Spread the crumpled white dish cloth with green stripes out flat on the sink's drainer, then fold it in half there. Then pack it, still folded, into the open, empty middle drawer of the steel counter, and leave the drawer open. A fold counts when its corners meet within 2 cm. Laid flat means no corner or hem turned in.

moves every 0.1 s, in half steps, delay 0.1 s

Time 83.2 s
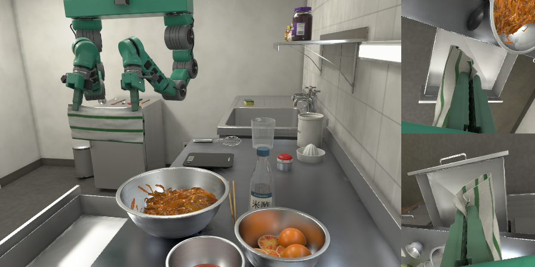C516 R386558534484594468512534593002e372547632 L445559525506593465485466407004e472549622

hold
R500504500 L500504500
R500516500e500516500 L500516500e500516500
R500532500e500532500 L500532500e500532500
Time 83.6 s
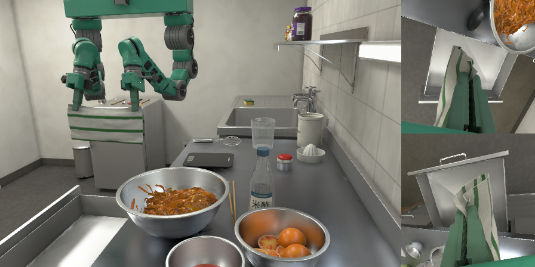C516 R386559534484594468512534593002e372547632 L445559525506593465485466407004e472549622

R500548500e500546502 L500548500e500546500
R500554500e500550502 L500554500e502550502
R500558500e499554504 L500558500e501552504
R500554500e500552502 L500552500e500552502
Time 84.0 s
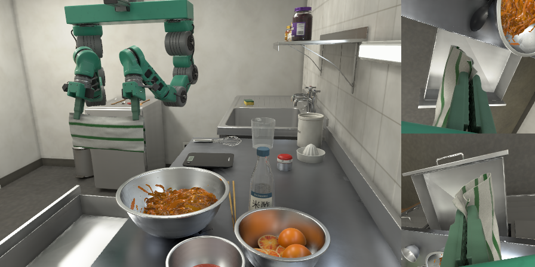C516 R386568534485594468512534593002e372554632 L445568525506593465485466407004e473556622

R500550500e500550500 L500548500e500550500
R500550500e500550500 L500548500e500550500
R500550500e500550500 L500550500e500550500
R500550500e500550500 L500550500e500550500
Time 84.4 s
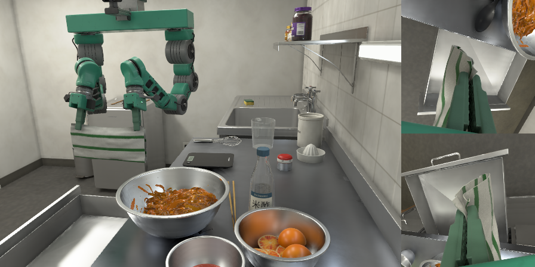C516 R386578534484594468512534593002e372564633 L445579525506593465485466407004e473566622

R500548500e500550500 L500548500e500550500
R500546500e500548498 L500546500e500548498
R500536500e501544496 L500538500e499544496
R500522500e501530496 L500522500e499530496
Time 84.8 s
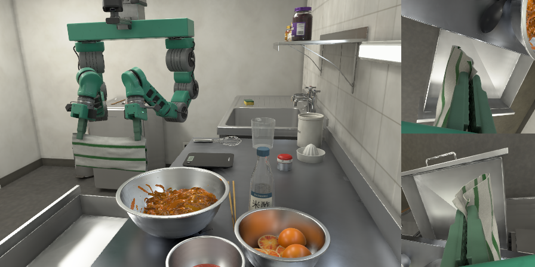C516 R386587534484594468512534593002e372574632 L445588525506593465485466407004e473576622

hold
hold
hold
hold
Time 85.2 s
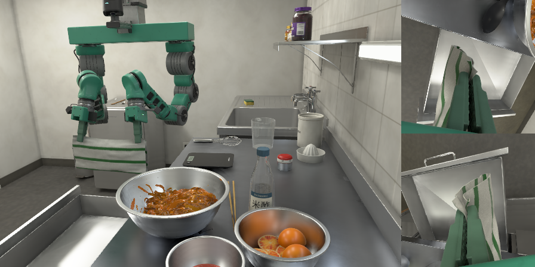C516 R386589534484594468512534593002e372578632 L445589525506593465485466407004e472580622

hold
R494506485498502502500 L495506481498500500500
R489512466494502501500 L490512460494502499500
R480522438489504502500 L483520428490504500500
R475528417485504504500 L480526410486506500500
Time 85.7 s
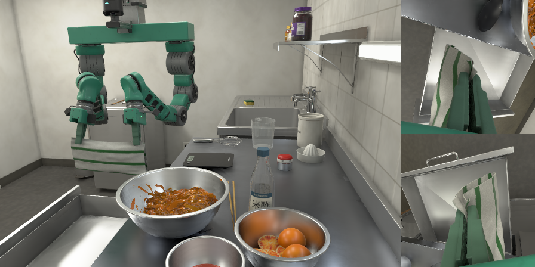C516 R385591530483593466512536593002e372578631 L444591520506593463484464408004e472580620

R471534406483504505500 L477532393482506501500
R470534402483504507500 L476534389480506501500
R471540406483504505500 L475540393482506501500
R472548408483504505500 L478546399484506501500
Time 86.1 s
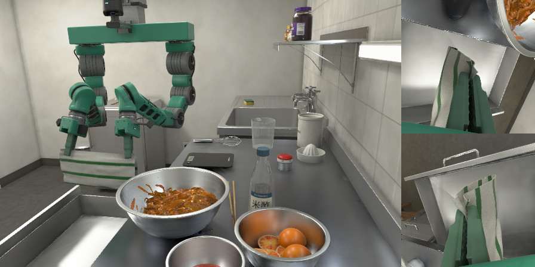C516 R379597512479588458514545588002e373579624 L439597500504588453481455413004e469581611

R478560413485502504500 L480558410486504502500
R481570420485500504500 L485570418486502502500
R484576424488500502500 L486576423488500502500
R484578426488500502500 L488578425488500502500
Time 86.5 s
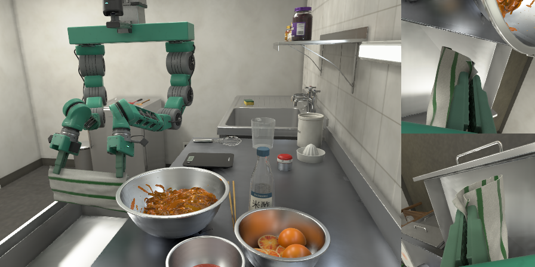C516 R375609496476584451513553584002e372579617 L435609483502584446479447418004e466580604

R484576426488500502500 L488576427488502502500
R483576430488498502500 L487578431488502502500
R487576443489498502500 L489576441489502502500
R490572452492500501500 L492572452491500503500
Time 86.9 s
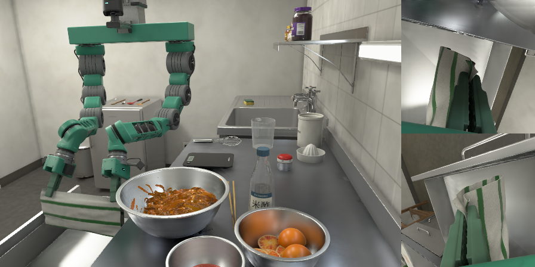C516 R372624482475580446512558580002e372578611 L433624469501580440479442422004e465579597

R492568462492500501500 L494568463492500501500
R492566472 L497566471
R496562489 L498562488
R499560504500500500500 L504558503500500500500
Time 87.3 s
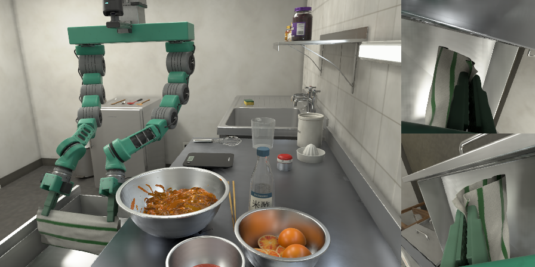C516 R371637475475578442512561578002e372575605 L431637463500578437480438424004e463576591

R504556523504500501500 L508558524504500501500
R506556539506500499500 L510556538506500499500
R508554552509500497500 L512554551509500497500
R509556558512502498500 L513554557511498498500
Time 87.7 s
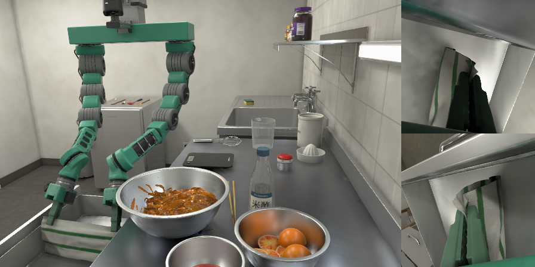C516 R372647480475579445512559580002e373577606 L432647467500579439480441422004e463578592

R510556560514502498500 L513556559515498496500
R511554557515502496500 L513556557515498496500
R511554557515500496500 L513554555515500496500
R509554556515502496500 L513556557515500496500
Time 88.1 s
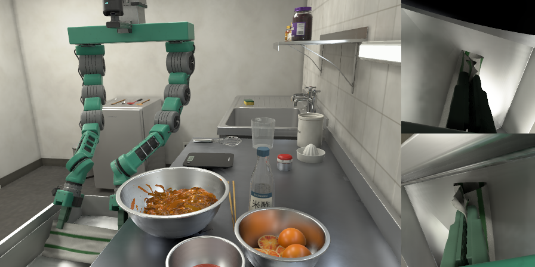C516 R374658491477585452514552584002e373581611 L435658478503584446479448417004e465582598

R511554557517502497500 L513554557517498497500
R510548552514502498500 L512548553515498496500
R508542548512500498500 L509540546512498498500
R507536544511500498500 L508534540511500498500
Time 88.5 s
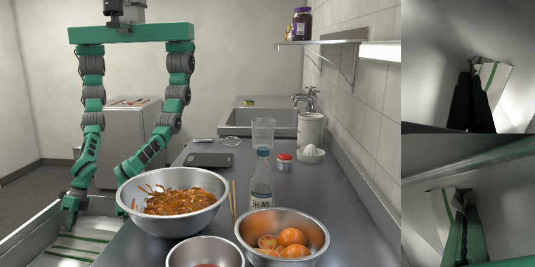C516 R376668501478589461516543589002e373584615 L437667489505589455479457412004e466585602

R505526531 L507526532
R503516519504500499500 L505514517504500499500
R501506508 L503508509
hold
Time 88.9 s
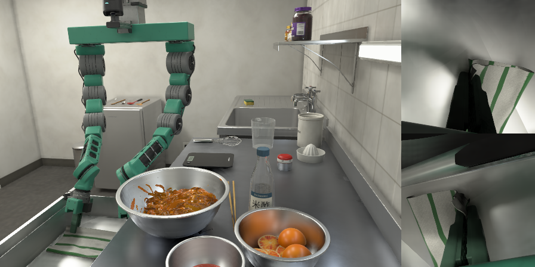C516 R377672507479591464516539591002e372586618 L438672494505591459478461410004e467587605

hold
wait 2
R500498502502500502510 L502496502500500500506
R501496504502500502520 L501494504500500500519
R503492507500500500500 L501492506
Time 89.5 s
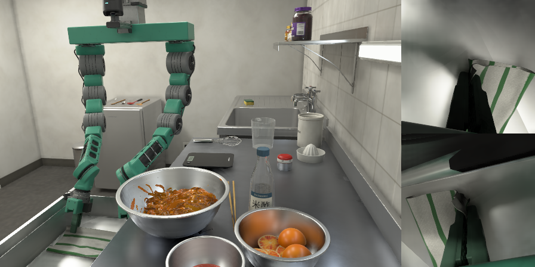C516 R377672507479591465516539591002e372586618 L438672494505591459478461410004e467587605

R505490509500502500519 L499492508500500500521
R505486507 L496488512
R507482507500500500507 L498484512500500500519
R508474513 L498472514
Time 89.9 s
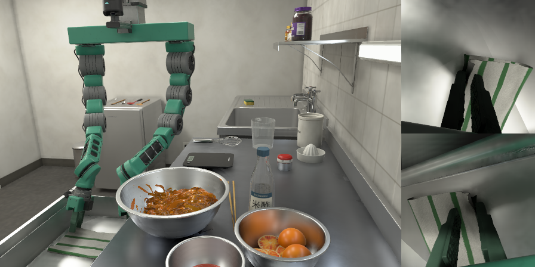C516 R378670508479591465516539591024e373586620 L438670496505591459478461410015e467588607

R508462515500500500508 L497462516500500500511
R505454507 L498456510
R500458498 L500456498
R499470494 L501470494
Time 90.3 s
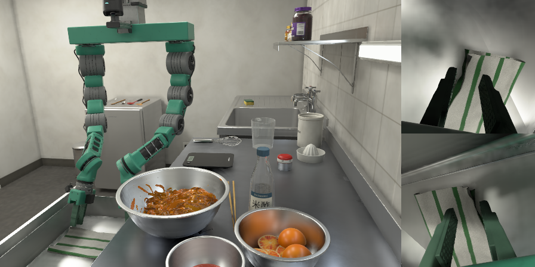C516 R379664511479591465516539591034e372588624 L437664499505591459478461411034e468589611

hold
hold
hold
hold
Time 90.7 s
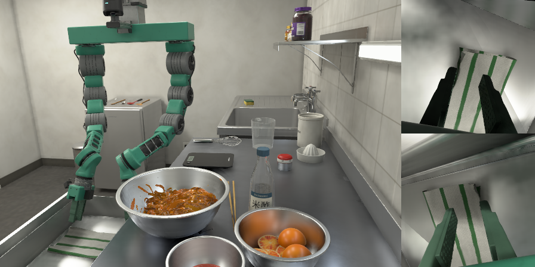C516 R379660510479591465516539591034e372587624 L438660498505591459478461410034e469588611

R494508499506500501490 L505508497507498497491
R488516500512502500475 L509518493511498494476
R482524497520502501500 L514526488518498491500
R480526497522502502466 L516528486520498489466
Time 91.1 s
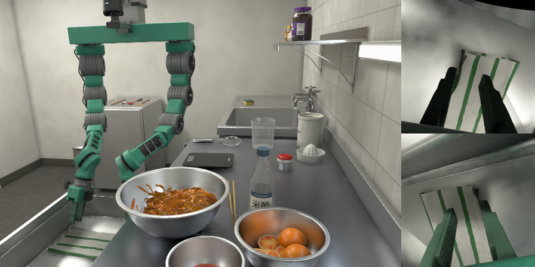C516 R379661511478592467516537592034e372586621 L438661498507592461479463409034e468587608

R482532501522502502500 L516528488520498491500
R485532504518502501500 L513528494517498493500
R491528503512502500500 L508528499511498496500
R497524504 L504526501
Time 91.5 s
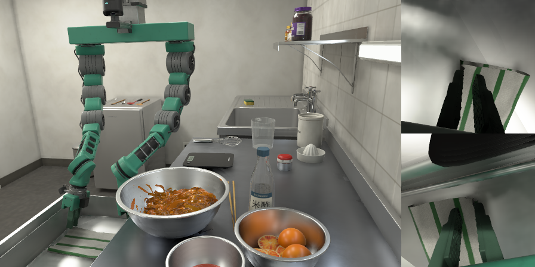C516 R375668510477596482518523596015e373581611 L441667495513596474478478405011e464581597

R499524504 L501526504
R501526506 L501524506
R502520502 L501522504
R502516502 L500514502
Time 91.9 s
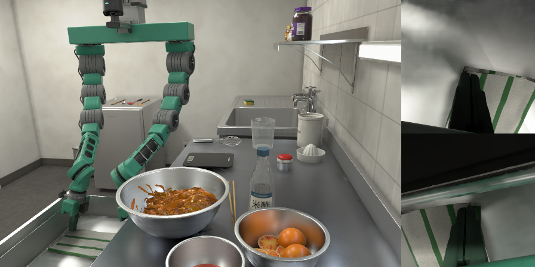C516 R374672511477596484518520596000e373579609 L442672496514596476478480405000e463580595

R500506502
R499500504500500500510 L499500504500500500510
R501484504498500500508 L499484506500500500508
R506466503496500499520 L495466505498500502520
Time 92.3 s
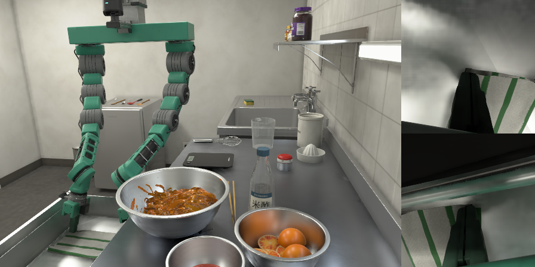C516 R375673511477596484518520596000e373579609 L442673496514596476478479405000e463580595

R510452500494498499500 L491452505493502505500
R514450500492498499528 L487450506493502505525
R516456503490498496500 L487456508493502505500
R514464502492500497500 L487464506493500505500
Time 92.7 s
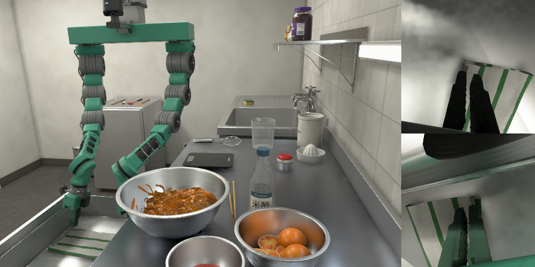C516 R376666511478596480518524595006e373582614 L441666497512595473478476405012e465583600

R508478501496500499500 L493480503
hold
hold
hold
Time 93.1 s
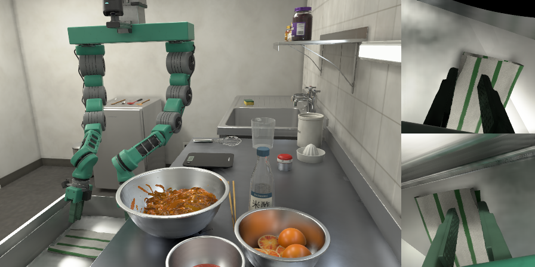C516 R378661512479595477517527595030e373584618 L439661498510595470479472406030e466585604

hold
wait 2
R497492495500500500495 L500480500
R495482493500500500485 L500458502
R491472490 L498428500
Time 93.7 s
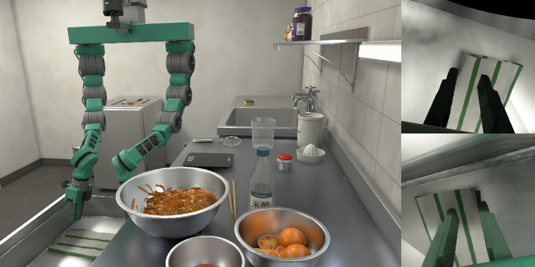C516 R378661512479595477517527595030e373584618 L439661498510595470479473406030e466584604

R489468490504500499481 L496412501502500500500
R489472492511500498500 L496398501508500499500
R491478492519502497493 L497392504512500498500
R492488497523502498500 L498388502514500498500
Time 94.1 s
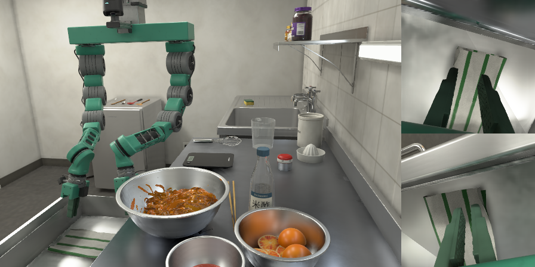C516 R376655510480596479518524595010e372582615 L438644498510595471479474406030e466583605

R494492497527502498493 L499388506516498499500
R494492499527502496500 L497388506518498499500
R494490497527502496500 L497390506519498497500
R496492499523502498500 L497408504514500498500
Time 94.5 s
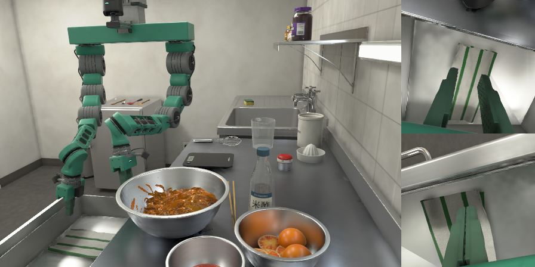C516 R375653509482598496519508598000e373574604 L438623499511598481479483404030e464576599

R498494502518502499500 L499432504512500498500
L501464504
hold
hold
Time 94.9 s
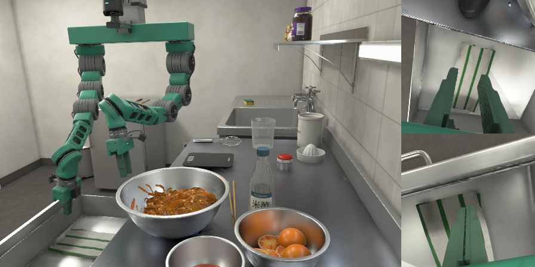C516 R374652509483598508520496598000e373564595 L438609500512599488479491403030e463568594

hold
hold
R500504498e500508500 L500504500
R500516500e500520500 L500516500e500520500
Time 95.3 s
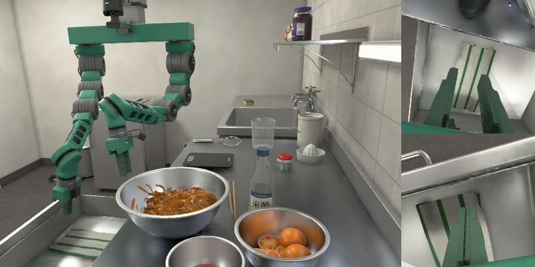C516 R374652509483598508521496598000e373564595 L438609500512599489479491403030e463568593

R500534502e500536500 L500534500e500538500
R500550502e500544498 L500550500e500548500
R500560500e501548496 L500560500e500552502
R500558498e501548496 L500560500e500554502
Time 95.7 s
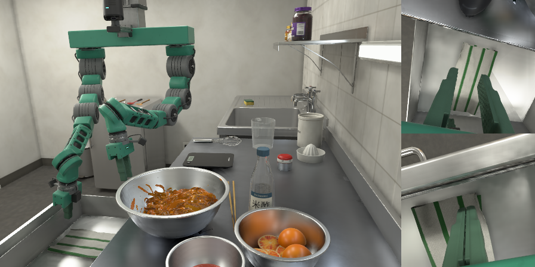C516 R374658510483598508521496598000e373570595 L438614500512599489479491403030e463574593

R500552498e500550498 L500552500e500552500
R500542500e499554504 L500540500e500548500
R500526500e499542504 L500524500e500534498
hold
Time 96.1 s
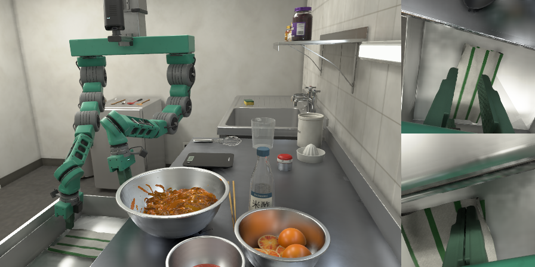C516 R374668509483598508521496598000e373580594 L438625500512599489479491403030e463584593

hold
hold
hold
hold
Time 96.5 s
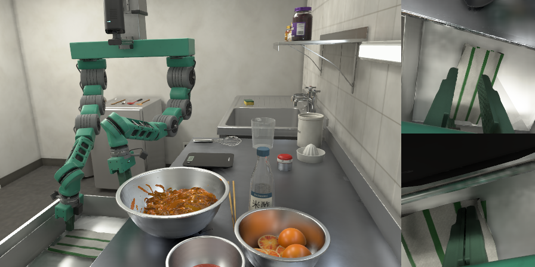C516 R374669509483598508521496598000e373582595 L438626500512599489479491403030e463586593

hold
R500504500
R500508500
R500512502
R500512500
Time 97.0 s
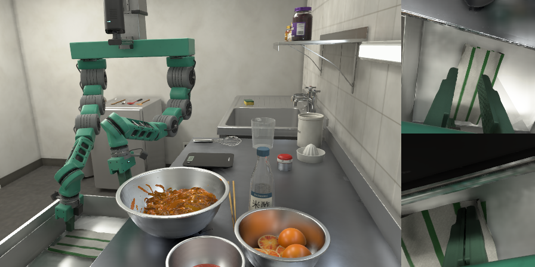C516 R374670509483598508520496598000e373582594 L438626500512599489479491403030e463586593

R500512500
R500510498
R500512500
R500512500
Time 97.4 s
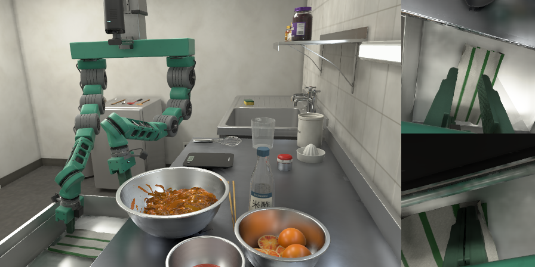C516 R374672509483598508521496598000e373582594 L438626500512599489479491403030e463586593

R500510500
R500510500
R500512500
R500500502500500500510
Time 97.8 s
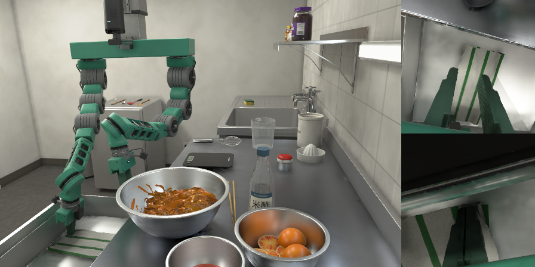C516 R374674509483598508520496598000e373581593 L438626500512599489479491403030e463586593

R501500504502500500509
hold
R500500500500500500500
hold
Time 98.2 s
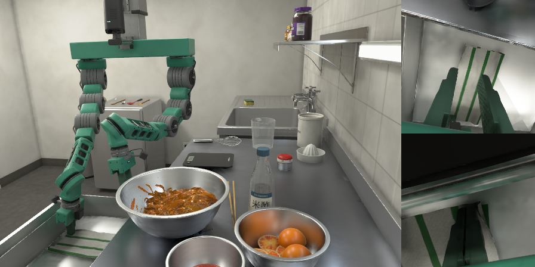C516 R374674509483598508520495598000e373580592 L438626500512599489479491403030e463586593

hold
R501502506500500500508
R502500511500500500516
R504500513
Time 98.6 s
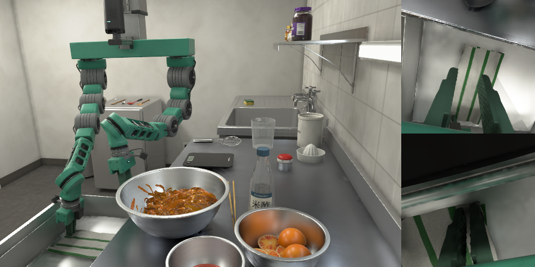C516 R374674509483598508520496598008e373581593 L438626500512599489479491403030e463586593

R502498512500500500523
R502498511
R502500512502500500514
R502502512
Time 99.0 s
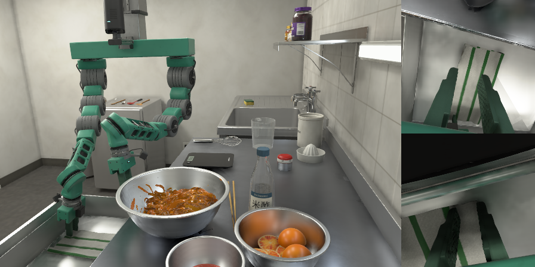C516 R375673511483598507520496598030e373585597 L438626500512599489479491403030e463586593

R502502512
R502502512
R501500508
R501492504
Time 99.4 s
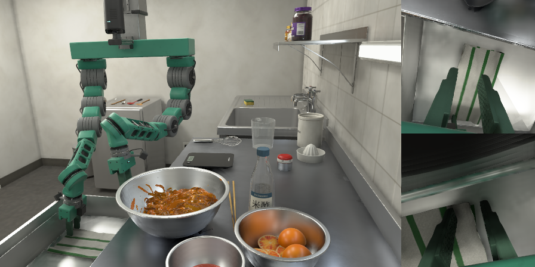C516 R376672513483598508520496598035e373586599 L438626500512599489479491403030e463586593

R504478503
R509450497
R513432496
R511444496
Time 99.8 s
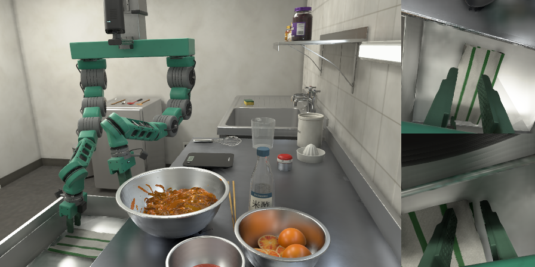C516 R376668514483598508520495598035e373587600 L438626500512599489479491403030e463586593

hold
hold
hold
hold
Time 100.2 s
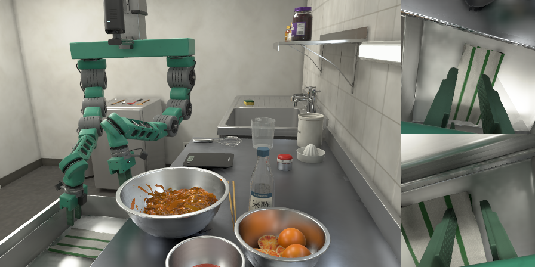C516 R378661513483598508520495598035e374586600 L438626500512599489479491403030e463586593

R500496500 L500498500
R500490500e500490500 L500490500e500490500
R500478500e500478500 L500478500e500476500
R500464498e500464500 L500464500e500462500
R500452498e500458502 L500454500e500456500
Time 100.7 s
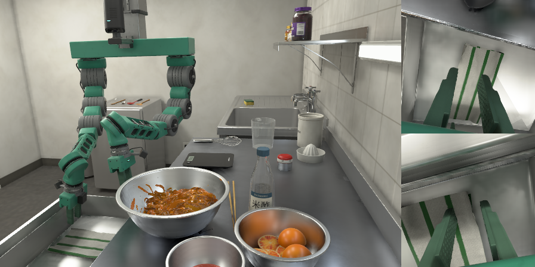C516 R378659513483598508520495598035e374584600 L438624500512599489479491403030e463584593

R500444500e500454502 L500444500e498452498
R500444500e500452502 L500442500e498450498
R500450500e500452502 L500448500e500452500
R500454500e500452500 L500454500e500452500
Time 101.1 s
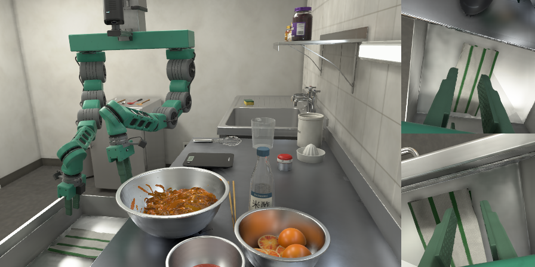C516 R378649513483598508520496598035e374576601 L438614500512599489479491403030e462575593

R500456502e500452500 L500456500e500454500
R500454500e500452502 L500452500e500452500
R500452500e500452502 L500452500e500452500
R500452500e500452500 L500452500e500452500
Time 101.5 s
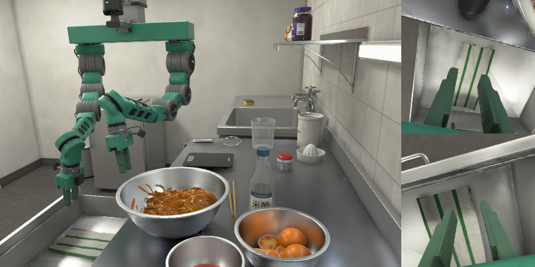C516 R378640513483598508520495598035e374566601 L438605500512599489479491403030e462566593

R500454500e500454500 L500456500e500454500
R500456500e500454500 L500456500e500454500
R500456500e500454502 L500456500e500454500
R500454500e500454502 L500452500e500454500
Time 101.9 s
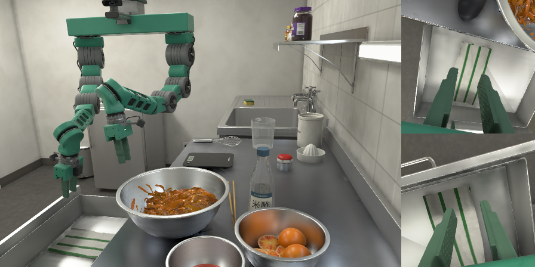C516 R378631513483598508520495598035e374557601 L438596500512599489479491403030e462557593

R500456500e500454502 L500454500e500454500
R500454500e500454500 L500454500e500454500
R500456500e500454500 L500458500e500456500
R500454500e500454500 L500456500e500456500
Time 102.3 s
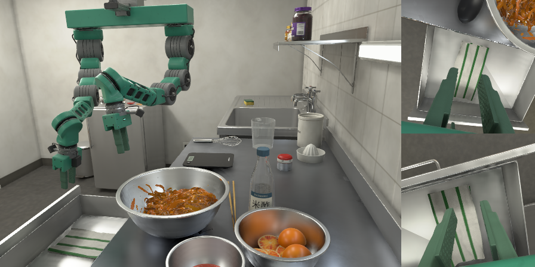C516 R378622513483598508520495598035e374548601 L438587500512599489479491403030e462548593

R500460500e500454500 L500460500e500456500
R500472500e500460500 L500470500e500462502
R500486500e500474500 L500484500
hold
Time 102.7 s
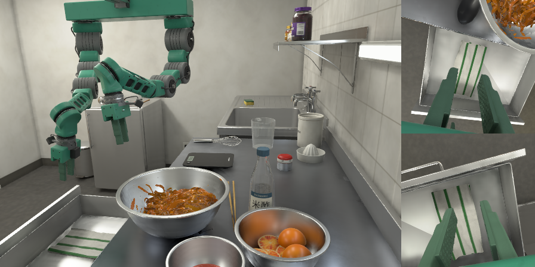C516 R378614513483598508521495598035e374540600 L438579500512599489479491403030e463539593

hold
hold
hold
R500498500
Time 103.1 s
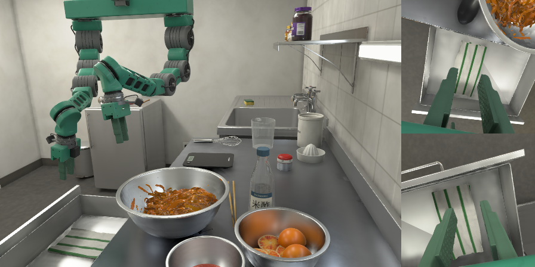C516 R378614513483598508520495598035e374539600 L438579500512599489479491403030e463538593

hold
hold
hold
hold
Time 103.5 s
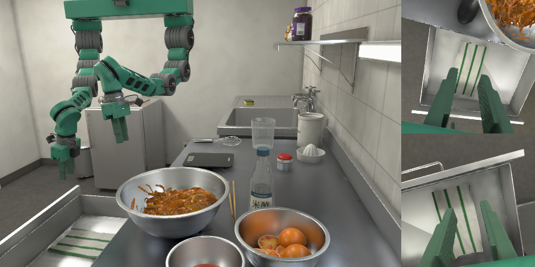C516 R378614513483598508520495598035e374539600 L438578500512599489479491403030e463538593

hold
